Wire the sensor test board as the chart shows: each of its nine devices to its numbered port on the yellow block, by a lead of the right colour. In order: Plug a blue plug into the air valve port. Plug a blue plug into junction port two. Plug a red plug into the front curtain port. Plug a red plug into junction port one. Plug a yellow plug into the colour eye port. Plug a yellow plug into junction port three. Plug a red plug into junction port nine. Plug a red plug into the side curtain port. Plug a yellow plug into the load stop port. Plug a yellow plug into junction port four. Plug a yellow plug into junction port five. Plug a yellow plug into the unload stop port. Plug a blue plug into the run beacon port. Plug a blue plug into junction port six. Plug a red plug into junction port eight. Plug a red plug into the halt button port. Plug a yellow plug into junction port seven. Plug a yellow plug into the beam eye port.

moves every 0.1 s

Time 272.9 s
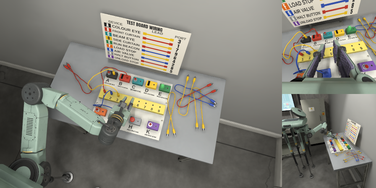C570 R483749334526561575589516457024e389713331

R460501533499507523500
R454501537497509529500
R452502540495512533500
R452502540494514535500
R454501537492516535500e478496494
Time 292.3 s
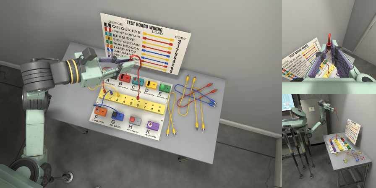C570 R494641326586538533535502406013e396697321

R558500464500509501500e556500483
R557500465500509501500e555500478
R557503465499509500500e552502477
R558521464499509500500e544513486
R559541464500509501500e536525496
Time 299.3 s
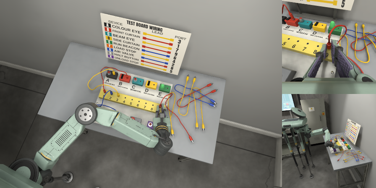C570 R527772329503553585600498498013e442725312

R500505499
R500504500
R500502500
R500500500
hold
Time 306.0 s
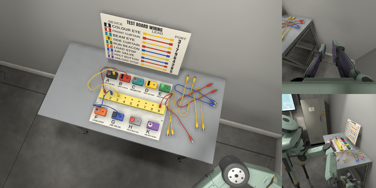C570 R673748263502553585600498499019e590713250

B502472501
B502473500
B502475500
B502477500
B502479500
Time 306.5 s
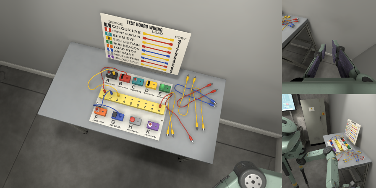C570 R686748258502553585600498499019e603713245

B502481500
B501485501
B501487501
B501489500
B501491500
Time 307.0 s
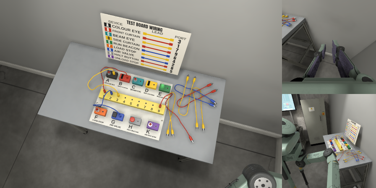C570 R694748255502553585600498499019e611713242

B500493500
B500496500
hold
hold
hold
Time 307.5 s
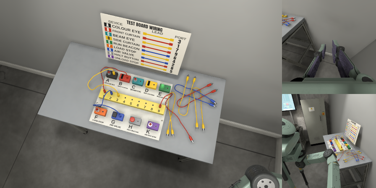C570 R695748254502553585600498499019e613713241

hold
hold
R490502503499500499505
R479504506497501498500
R469505509494501496500
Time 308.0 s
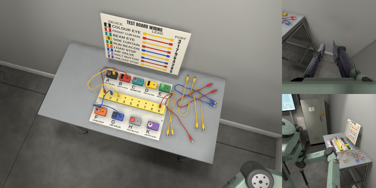C570 R689749256504556583600495498024e608713245

R462506511492501495500
R454508513489501494500
R448509515486501492500
R445510516484501490500
R443511516481502490500
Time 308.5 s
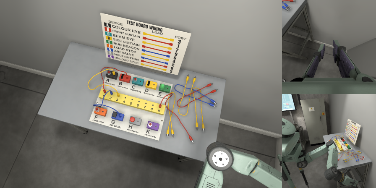C570 R662754264517573567598479498024e577715264

R443510516479502490500
R444510516478501490500e414525512
R442511516476500490500e413530503
R443510515476500490500e421545497
R443510515475500491500e431554491
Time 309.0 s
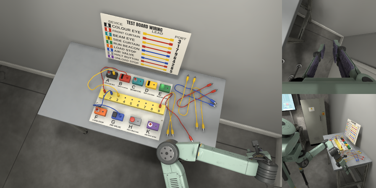C570 R631759272534589531592462509024e531733270

R442510516474500492500
R443510515475500493500
R443510515475501494500
R442510516475501495500
R442510515476501496500e467518476
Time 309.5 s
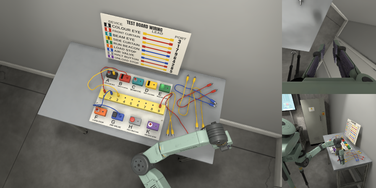C570 R599764281545588488587459527024e503758260

R443510515478501497500e468498476
R443509516480500498500e469486476
R446509515483501499500e475480479
R451509514486501499500e480475482
R459510512489501500500e487478488
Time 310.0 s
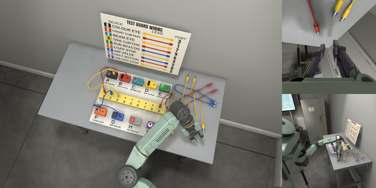C570 R570770289548578460586467539024e488751247

R468511510493500501500
R477511509496500501500
R484511507
R491508504
hold
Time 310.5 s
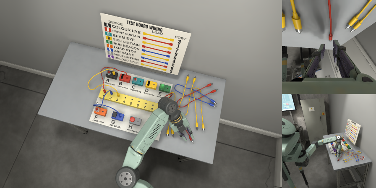C570 R561774293548575455586469540024e486751245

hold
R501499500500500500500
R501501500
R505506500501500500500
R509512500502500501500
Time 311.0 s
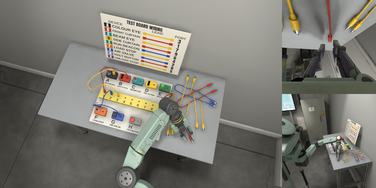C570 R562776293548576456586469540024e486751245

R510515500502499501500e498489499
R508514501502499501500
R504511501
R503511502
hold
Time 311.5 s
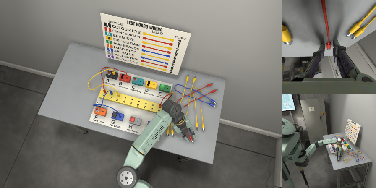C570 R565782293547577458586469540024e486750245

hold
R500502500
hold
R500502500500500500496
hold
R501502500500500500485
hold
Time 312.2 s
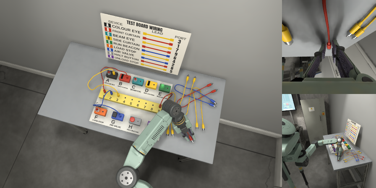C570 R565783293547577458586470540017e486750246

hold
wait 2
R500500500500500500495
hold
hold
R497490500
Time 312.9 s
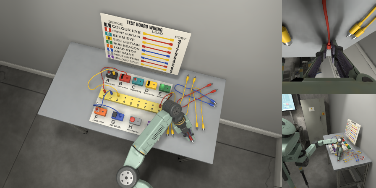C570 R565783293547577458586469540013e486750246

R493479501
R488470508
R484464517
R481460525500500500500e512463508
R479458532502500501500e518450509
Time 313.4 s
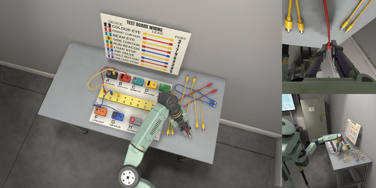C570 R558766300547577458586469540013e489739247

R476459538504500502500e525456513
R474465542507500503500
R471475547512500506500
R469485550518500509500
R468494550525500512500
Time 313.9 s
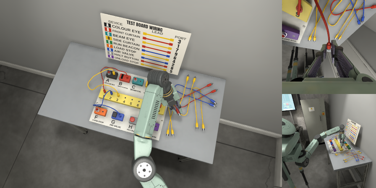C570 R543749324541587473589469534013e504722256

R468500550531500515500
R469502548535500517500
R472502544537500517500e470495474
R473502541538500517500e465500470
R474503540539500517500
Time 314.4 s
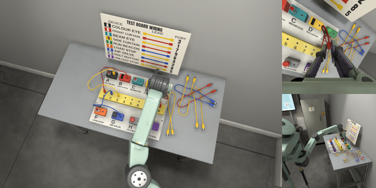C570 R527749349513594532597481518013e495717246

R477510536538500516500
R481518531535501515500
R488526521529501513500
R495530511521501509500
R500528503512501504500
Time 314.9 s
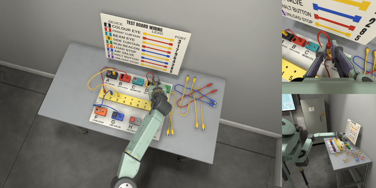C570 R518759364492562578599498511013e483722235

R501523500
R502512500
R501504500
hold
hold
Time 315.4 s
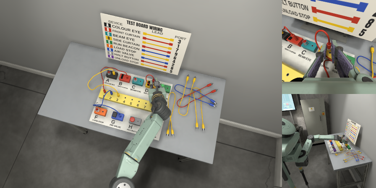C570 R519765364492559580599498511013e481726235

R503506497501501501500
R505511495502501501500
R503510497502500501500
R501508499
R500507500
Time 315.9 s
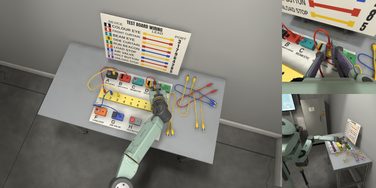C570 R520769363492557582599499510013e480728234

R500507500
R500505500
hold
hold
R500503500
R500505500
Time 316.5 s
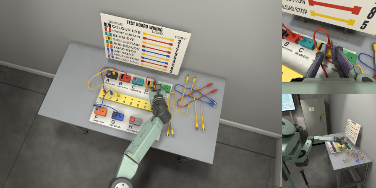C570 R520771362492556582599500510013e480730234

R500510500500500499500
R500513500
R500514500
R500515500
hold
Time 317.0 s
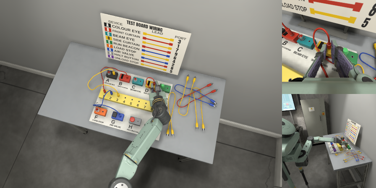C570 R520772362492555583600499510013e479732234

R500508501
R500505501
R500502501
R500500501
R500499501
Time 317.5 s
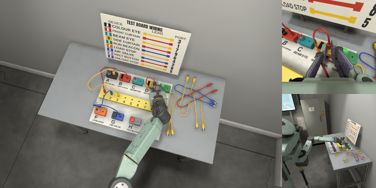C570 R520772362493557582599499510013e479731234

hold
R500499500
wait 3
R500500500
R500500500501500500510
R500501500501500500505
hold
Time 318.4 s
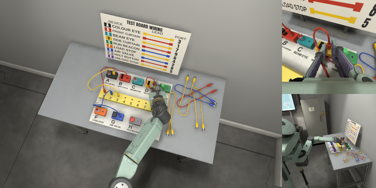C570 R520772362493556582600499510018e479731234

hold
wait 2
R500500501
R500499504
R500497507
R500498505
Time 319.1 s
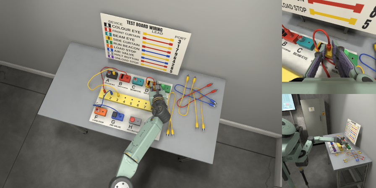C570 R520772364493556582599499510018e480731235

hold
hold
R500500500500500500490
hold
hold
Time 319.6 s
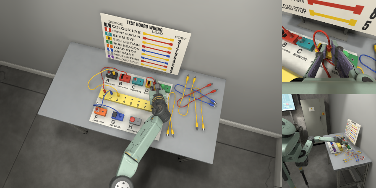C570 R520772364493556582599499510014e480731235

hold
hold
R500499500500499500494
hold
R500499500500500500500
hold
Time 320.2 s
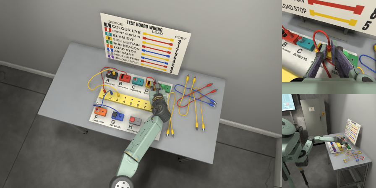C570 R520772364492556582599499510013e480731236

hold
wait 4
R500500500499500500500
R500502500
R500505500
R500509500
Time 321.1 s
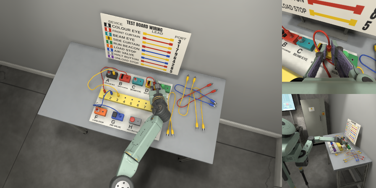C570 R520772364492556582599499510013e480731236

hold
hold
R500506500
R500503500
R500501500
R500499500
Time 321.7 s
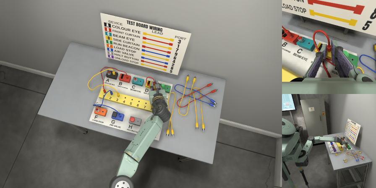C570 R520772364492557582599499510013e480731236

hold
hold
R500499499500500500510
R500499499500500500506
hold
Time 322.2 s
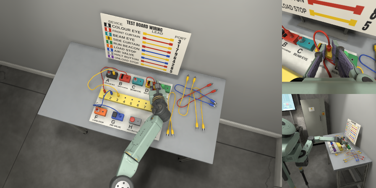C570 R520771364492557582599499510021e480731236

hold
R500497496
R501491489e496490490
R502481481
R502471476
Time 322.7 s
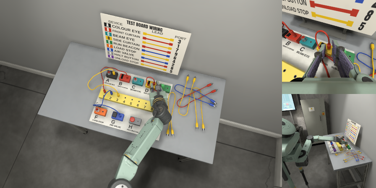C570 R520767359492557582599499510019e479727232

R502466479
R502465485
R501468491e499492493
R500475495e498502498
R500485498
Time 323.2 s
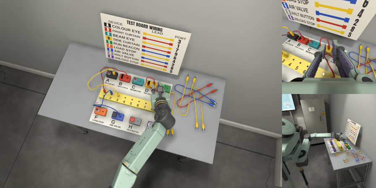C570 R521750352492557582599499510019e477721226

R500494500
hold
hold
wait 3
R500501500
hold
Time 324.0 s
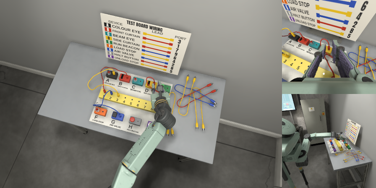C570 R521748352492557582599499510019e477721226

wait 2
B500501500
B499503500
B498507500
B497511500
B496515500
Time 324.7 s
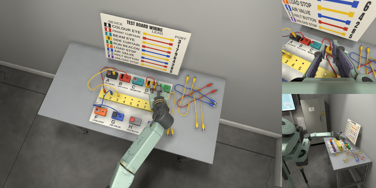C570 R518748352492557582599499510019e474721226

B495518500
B493521500
B492524500
B492527500
B491531500
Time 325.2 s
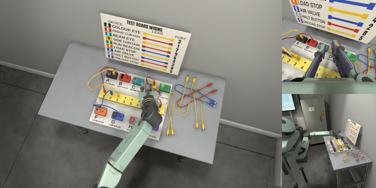C570 R505748354492557582599499510019e462721228

B491533500
B490535500
B489537500
B488539499
B488541499
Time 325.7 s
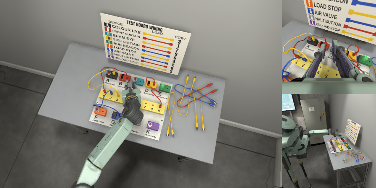C570 R485748357492557582599499510019e441721231

B488541500
B488543500
B487543500
B487543500
B487544500
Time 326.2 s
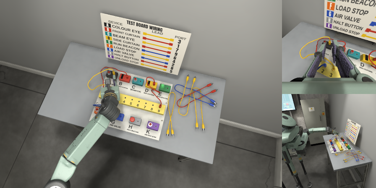C570 R461748361492557582599499510019e417721235

B488543500
B488543500
B488541500
B488541499
B488539499
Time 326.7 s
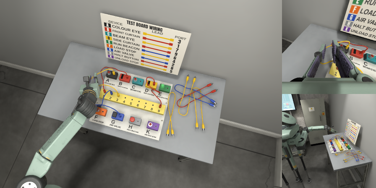C570 R436748365493557582599499510019e392721239

B489537500
B489536500
B490533500
B491531500
B492527500
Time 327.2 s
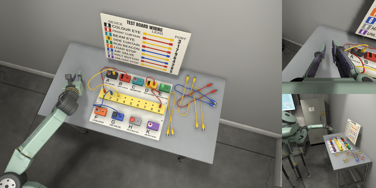C570 R417748368493557582599499510019e373721242

B493525500
B494522500
B494519500
B495515500
B497511500
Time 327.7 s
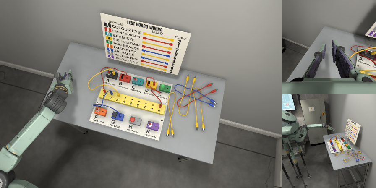C570 R405748370493557582599498510019e361721244

B498508500
B499505500
hold
hold
hold
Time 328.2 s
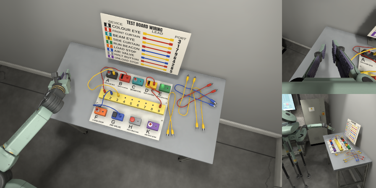C570 R403748370493557582599499510019e358721244

hold
hold
R509501495495501499505
R519501490489502497500
R527501487482503495500
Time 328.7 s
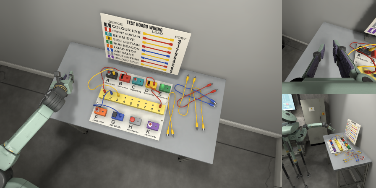C570 R408749367496566575600497508024e360719246

R533502484476505493500
R538502480470506492500
R541502478465507491500
R543501477463507490500
R544501476462507490500
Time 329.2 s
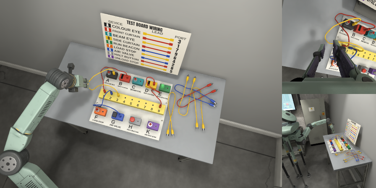C570 R429749355516596523599483502024e375715263

R545501475462507490500
R546501474463507491500
R542501477470505493500
R537501481476504495500
R534501481479503496500e538498515
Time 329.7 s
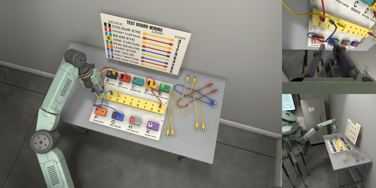C570 R450749344528591469596472505024e402720282

R540501479481503496500e535487507
R549499475482502496500e534486505
R554499473486501498500e525492502
R555500472491501499500e517495502
R555500472495500499500
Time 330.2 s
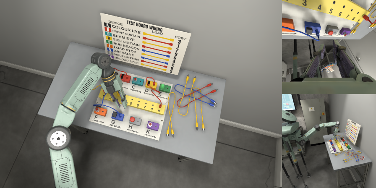C570 R479749328530576443595470510024e417715285

R554501473
R554501473
R555500473
R554500474e517503503
R554502475
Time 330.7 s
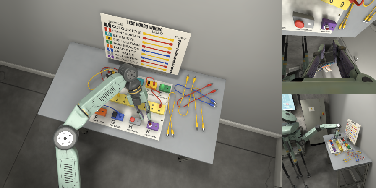C570 R509750313531575442595470510024e425713285

R554510476
R551520478
R544530483
R535537490
R526536494
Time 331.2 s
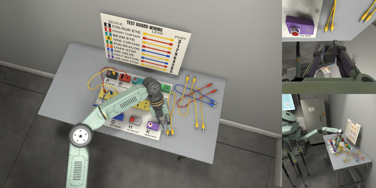C570 R533764303530575442595470510024e439719288

R520531497
R515524498
R511519498
R506512499
hold
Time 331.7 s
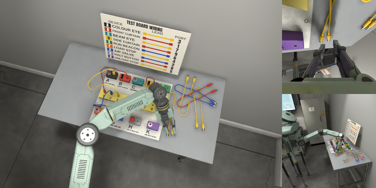C570 R539774302531575442595469511024e444726289

hold
hold
hold
R504501492502500500500
R507503484503500500500
R508506481502500500500
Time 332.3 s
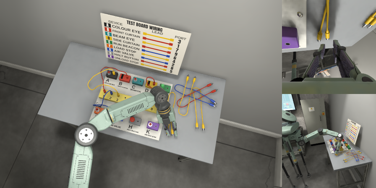C570 R541775298531577444595469510024e443724289

R508510483
R507514490
R505515497
R504511501
R502506502
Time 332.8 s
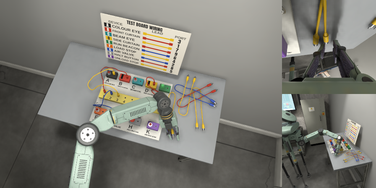C570 R544782294531577444595469510024e444727289

R501503503
R501501503
R505500503
R509500503
R512500504
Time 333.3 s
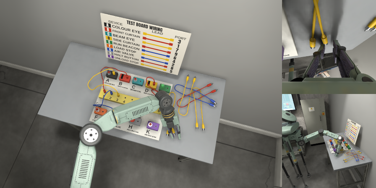C570 R547782296531577444595469510024e447728289

R511500505
R507495502
R501489499
R494482505
R488480511
